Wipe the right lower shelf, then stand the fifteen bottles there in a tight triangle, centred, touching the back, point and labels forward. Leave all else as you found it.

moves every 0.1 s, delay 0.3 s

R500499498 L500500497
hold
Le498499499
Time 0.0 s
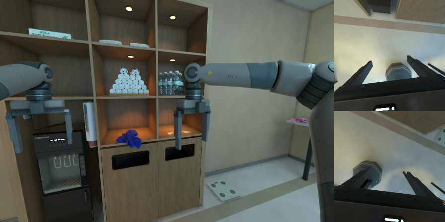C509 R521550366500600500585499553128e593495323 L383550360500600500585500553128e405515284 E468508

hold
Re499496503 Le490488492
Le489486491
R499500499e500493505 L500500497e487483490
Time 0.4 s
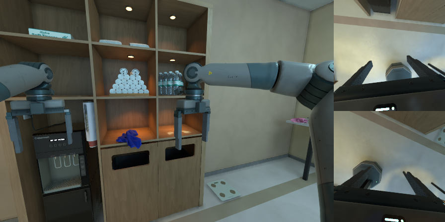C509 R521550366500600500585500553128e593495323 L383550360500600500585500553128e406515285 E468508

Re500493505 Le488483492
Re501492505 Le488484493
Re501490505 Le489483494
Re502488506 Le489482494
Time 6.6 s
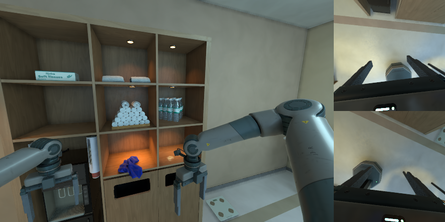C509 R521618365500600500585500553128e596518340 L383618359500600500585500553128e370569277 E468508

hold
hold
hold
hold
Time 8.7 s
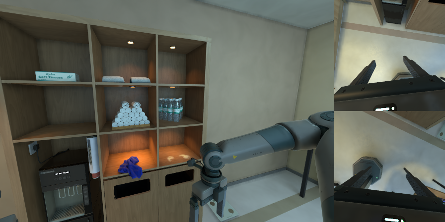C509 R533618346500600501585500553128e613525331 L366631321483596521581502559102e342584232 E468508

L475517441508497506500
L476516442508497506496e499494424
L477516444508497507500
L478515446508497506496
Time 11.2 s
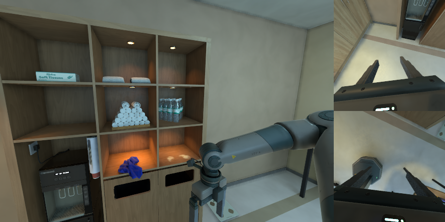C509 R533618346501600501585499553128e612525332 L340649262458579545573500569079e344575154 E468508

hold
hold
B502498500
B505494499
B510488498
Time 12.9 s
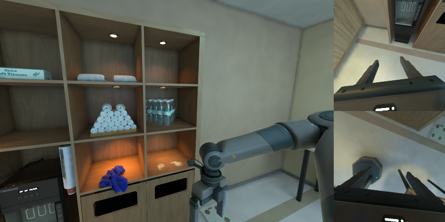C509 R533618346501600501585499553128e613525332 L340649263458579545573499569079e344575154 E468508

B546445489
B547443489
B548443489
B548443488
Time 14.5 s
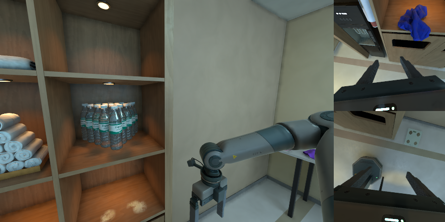C509 R533618346500600500585499553128e613525331 L340649262458579545573500569079e344574153 E468508

B524472494
B520476495
B516481496
B513486497
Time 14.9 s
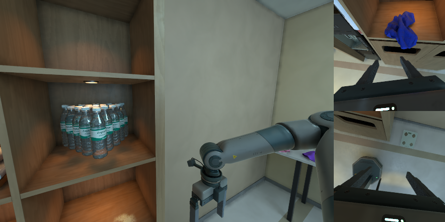C509 R533618346500600500585499553128e613525331 L340649262458579544572500569079e344574153 E468508

B509490498
B505494499
hold
hold
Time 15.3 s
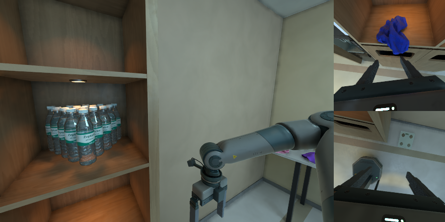C509 R533618346500600500585500553128e613525331 L340649262458579544572500569079e344574153 E468508

hold
hold
hold
hold
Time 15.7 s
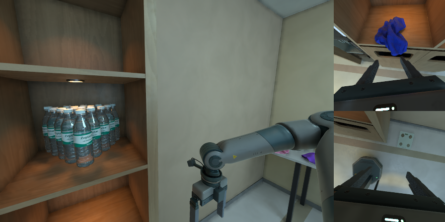C509 R533618346500600501585499553128e613525332 L340649262458579545573500569079e344574153 E468508

hold
hold
E502501
E518510
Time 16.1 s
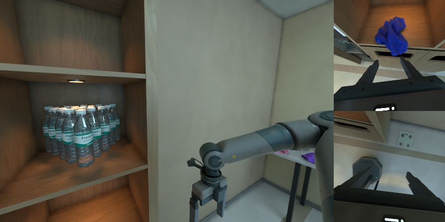C509 R533618346501600501585499553128e613525332 L340649262458579545573500569079e344575153 E468508

E548526
E582544
E607557
E614561
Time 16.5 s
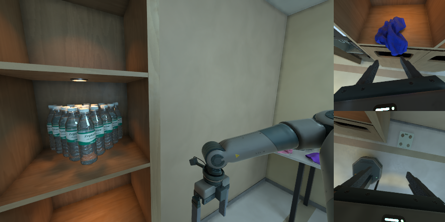C510 R537617345501600501587499550128e616525328 L341649268460579546575500566079e342574159 E470510

E602554
E573539
hold
hold
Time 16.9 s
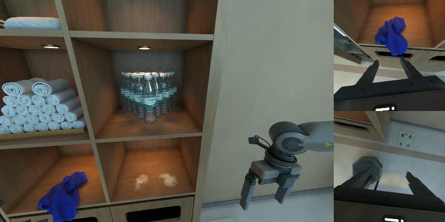C525 R588611312501600500600499504128e650518260 L379642335486579560597500524079e328568239 E498524

hold
hold
hold
hold
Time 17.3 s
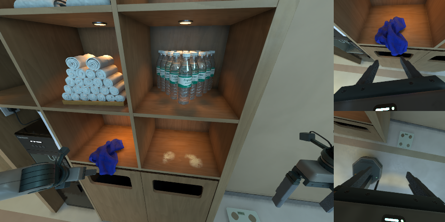C529 R599609299501600500599499490128e653517238 L395641351494579561600500510079e332566262 E506529

hold
L500499500
L502498503501501501500
L504496509501502501500
L507494517502503502500
L511492525503504503500e506517518
L514490531505505503500e510523522
L517488537505505504500e512532525
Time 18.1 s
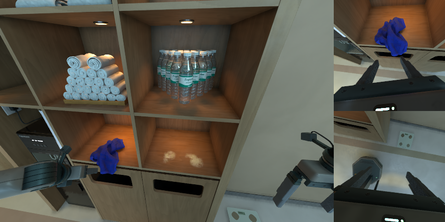C529 R599609298501600500599499489128e653517238 L396640353495579562600500508079e332567264 E506529

L518486540506505504500e515536526
L519485542506505503500e518541526
L517486542505504502500e521545525
L514488540504502502500e523549523
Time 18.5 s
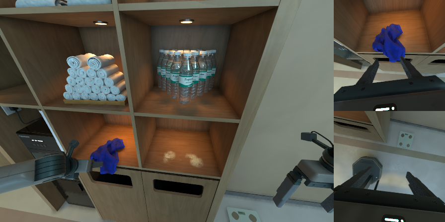C529 R599609298501600500599499489128e653517238 L400638361495576565600503504079e334572269 E506529

L511490537503501501500e525551520
L506493533503499500500e527552516
L501497528501498499500e528553511
L496502523500497498500e529552507
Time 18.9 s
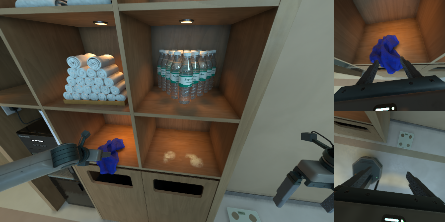C529 R599609298501600500599499489128e653517238 L406634375496573569600506499079e340586277 E506529

L491507517498497497500e529550503
L488511511497496497500e527546499
L486514506497496497500e525541497
L486514503497496497500e523535496
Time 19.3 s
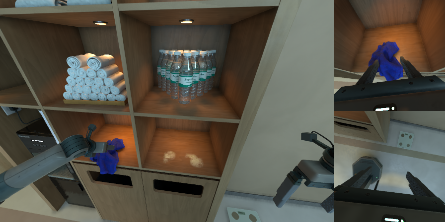C529 R599609298501600500599499489128e653517238 L407632385496572569600505500079e349602282 E506529

L487514500497497498500e520529496
L490511499497497498500e516522497
L493508498e511514499
Le507508500
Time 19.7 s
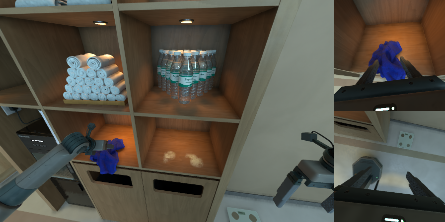C529 R599609298501600500599499489128e653517237 L403636388496575566600502504079e356615280 E506529

L498501499
hold
hold
hold
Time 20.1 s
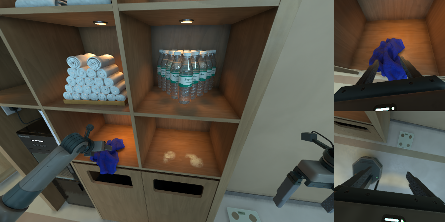C529 R599609298501600500599499489128e653517237 L400640388496577564600500506079e360621279 E506529

L500505504
L499512509
L498524518
L497533524
L497539525
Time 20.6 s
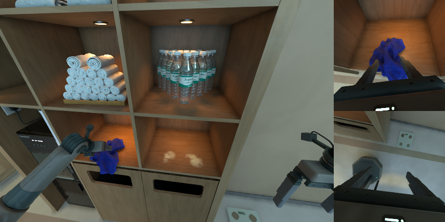C529 R599610298501600500599499489128e653517238 L400640388496576564600500507079e361622279 E506529

L497539523500499500500
L498533517
L499526511
L500516506
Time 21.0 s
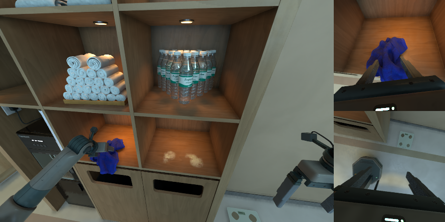C529 R599610298501600500599499489128e653517238 L400649395496577564600500507079e364625281 E506529

hold
L500502500
L500500499500500500490
L500499499500500500490
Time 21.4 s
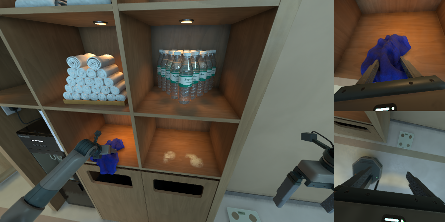C529 R599610298501600500599499489128e653517237 L399659400495577564600500507079e368628282 E506529

L500499499500500500490
L500499499500500500490
L500499499500500500490
L499499499500500500490
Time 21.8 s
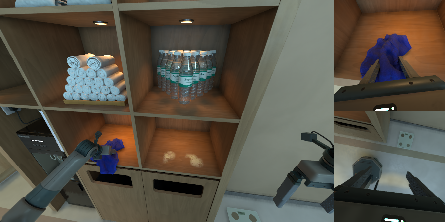C529 R599610298501600500599499489128e653517237 L399660400495577564600500507069e368628282 E506529

L499499499500500500490
L499499499500500500490
L500499499500500500490
L500499499500500500490
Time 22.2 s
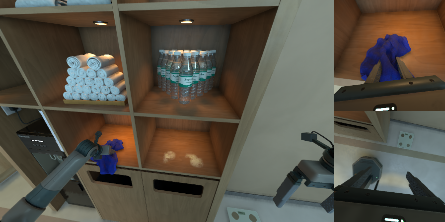C529 R599610298501600500599499489128e653517237 L399660400495577564600500507049e368628282 E506529

L500499499500500500490
L500499499500500500490
L500499499500500500490
L500499499500500500490
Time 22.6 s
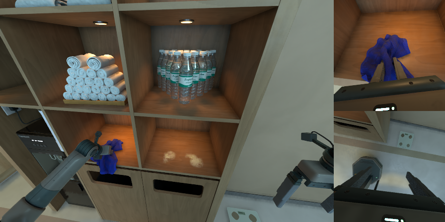C529 R599610298501600500599499489128e653517238 L399660400495577564600500507029e368628282 E506529

L500499499500500500491
L500499499500500500494
L500499499500500500495
hold
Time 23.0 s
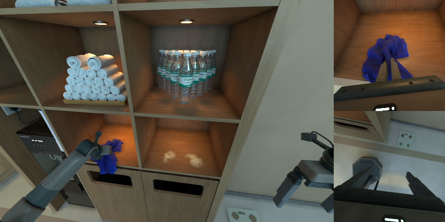C529 R599610298501600500599499489128e653517238 L399660400495577564600500507011e368628282 E506529

L499499499501500500495
L499499500501500500495
L499498499
L500491499500500500500
L501481497
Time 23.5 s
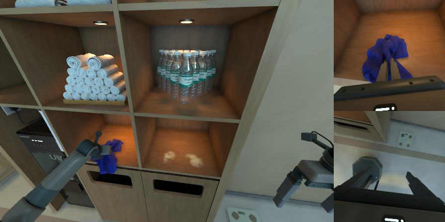C529 R599610298501600500599499489128e653517237 L399660400495577564600500507009e368628282 E506529

L503465491
L505453483500501500500
L509450471500503500500
L513455462500504500500
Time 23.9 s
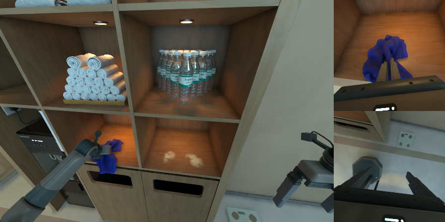C529 R599609298501600500599499489128e653517237 L399658400495577564600500507009e368628282 E506529

L513467462500504500500
L511477468500503500500
L507487480
L503494489
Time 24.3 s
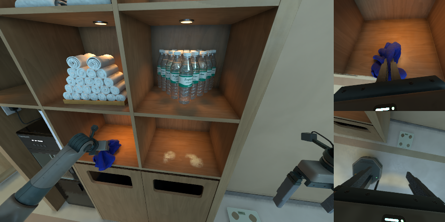C529 R599610298501600500599499489128e653517237 L402643393497576564600500505009e363623282 E506529

hold
L500499498
hold
hold
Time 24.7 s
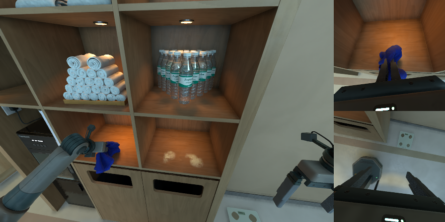C529 R599610298501600500599499489128e653517238 L405638385498576564600500502009e360622279 E506529

hold
hold
hold
hold
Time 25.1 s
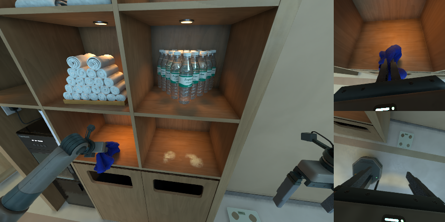C529 R599609298501600500599499489128e653517238 L405638385498577564600500502009e360621279 E506529

hold
hold
hold
hold
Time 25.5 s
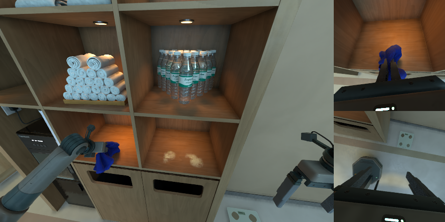C529 R599610298501600500599499489128e653517238 L405638385498577564600500502009e360621279 E506529

hold
hold
L506499493499502500500
L513499486499504500500
L526500474499506500500
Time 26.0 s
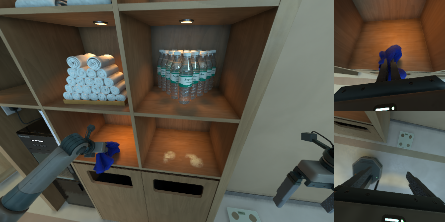C529 R599610298501600500599499489128e653517238 L405638385498577564600500502009e360621279 E506529

L537501463499509500500
L547502456498511500500
L554502453498512500500
L560502456497512500500
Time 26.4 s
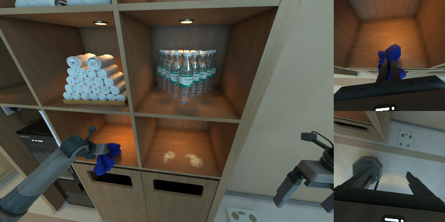C529 R599610298501600500599499489128e653517237 L409638380501577564600500498009e360622278 E506529

L565501462498512499500
L569500470498511499500
L572500477499510500500
L573499482499510500500
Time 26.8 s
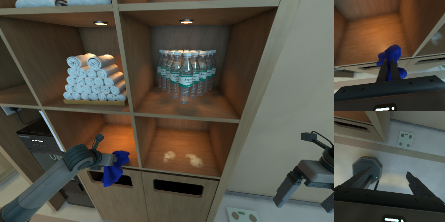C529 R599609298501600500599499489128e653517238 L429639365509578561599500485009e364627278 E506529

L574499486500509500500
L574499489500509500500
L575499492500509499500
L573499501501507499500
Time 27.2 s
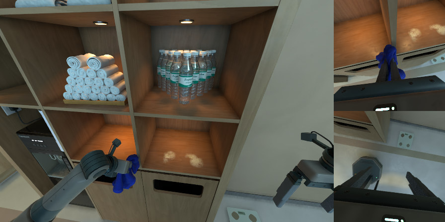C529 R599610298501600500599499489128e653517238 L449639359515579560597500476009e375632285 E506529

L569499513503504498500
L559500532505499498500
L547500548507495498500
L533501561508492497500e537496521
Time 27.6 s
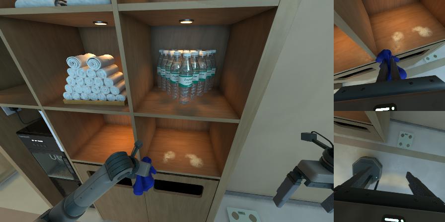C529 R599610298501600500599499489128e653517238 L475639358520578559595500468009e399639297 E506529

L522502568509489497500e531494519
L514502572509488498500e527492519
L509504574509488498500e527491518
L505505574508489499500e526489519
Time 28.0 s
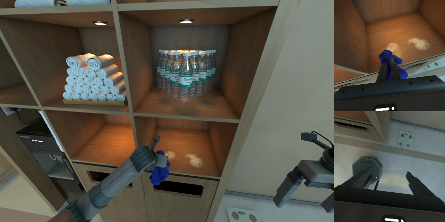C529 R599610298501600500599499489128e653517238 L488640372518575564596500474009e410639302 E506529

L501507575507489499500e525487519
L498507574506490499500e525484521
L495508574505490499500e526482522
L493509574505490499500e527479523
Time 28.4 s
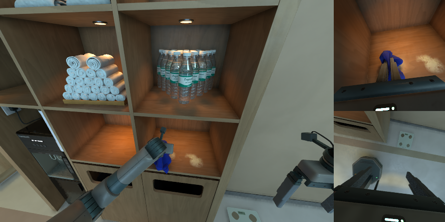C529 R599609298501600500599499489128e653516237 L492641395510569572599500486009e420636309 E506529

L492510573504490499500e530476524
L490513571504491500500e531474523
L490516566503491500500e533474522
L489522555503492500500e531478517
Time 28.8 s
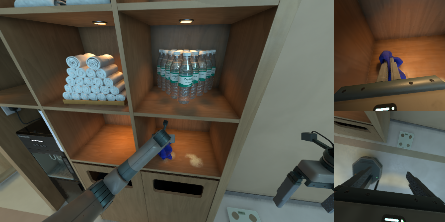C529 R599609298501600500599499489128e653517237 L492644419502565576600500497009e428630315 E506529

L489527542502492500500e527482513
L489528528e521488507
L491524518501496499500e516492504
L492517509501497499500e510496502
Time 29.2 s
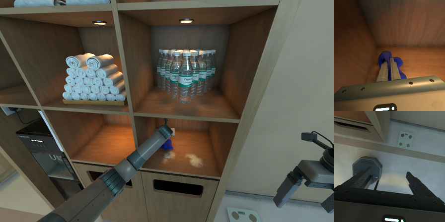C529 R599609298501600500599499489128e652517237 L490650440495563578600501506009e438622322 E506529

hold
hold
hold
hold
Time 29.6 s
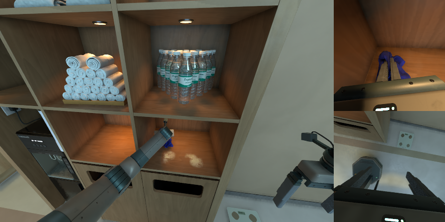C529 R599610298501600500599499489128e653517237 L488657446492562578600500510009e443620324 E506529

L502502499499501500500
L511503498499503500500
L526503496500506500500
L544503493500510500500
L557503491500513500500
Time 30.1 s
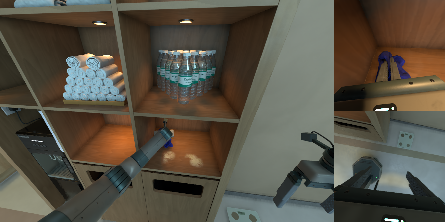C529 R599610298501600500599499489128e652517237 L488658446492561579600500510009e443620324 E506529

L566504489499515499500
L570504489499516499500
L571504489499516499500
L572504489499517499500
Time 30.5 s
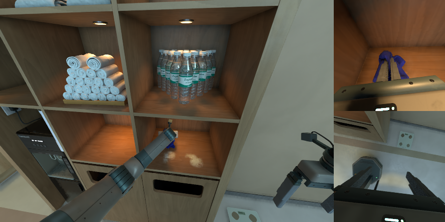C529 R599610298501600500599499489128e653517237 L499658445499561579600501501009e448619324 E506529

L572504488499517499500
L573505488499518499500
L573505488499518500500
L571505488498517500500
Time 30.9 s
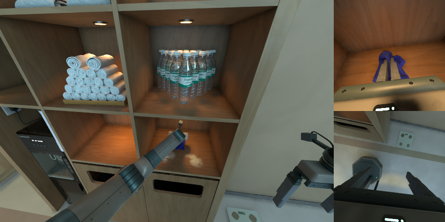C529 R599610298501600500599499489128e653517238 L521658442512561578599501484009e459616324 E506529

L569505487498517500500
L558505482498515500500
L542505472498511500500
L520505464
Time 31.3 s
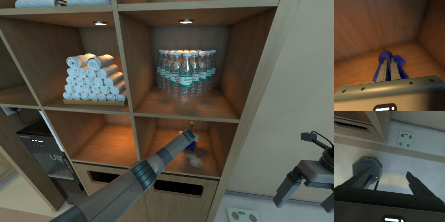C529 R599610298501600500599499489128e653516238 L544658439526561575594501467009e472609324 E506529

L499505460499502499500
L476506467499497499500
L456506480499492500500
L440506494498488500500
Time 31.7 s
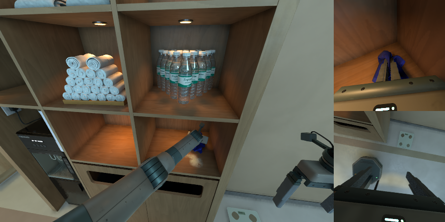C529 R598610298501600500599499489128e652516238 L560658433535561571589501455008e479606322 E506529

L430506503498485501500
L425507507499484501500
L423507509499483501500
L422507509499483501500
